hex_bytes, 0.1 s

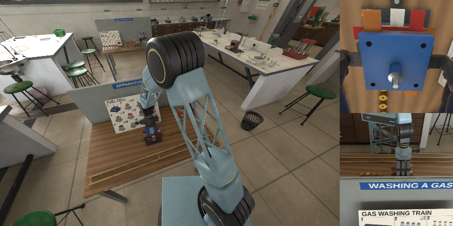R -150 763 530, -1 100 1, -35 -1 94, 137, tips 0 -83 177, 30 100 174, 0 77 180, -30 103 173. Camera 1644, 0 73 69, 100 0 0

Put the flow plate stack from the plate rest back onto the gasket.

80080282E80080080033C800800800800800800800800800800800800
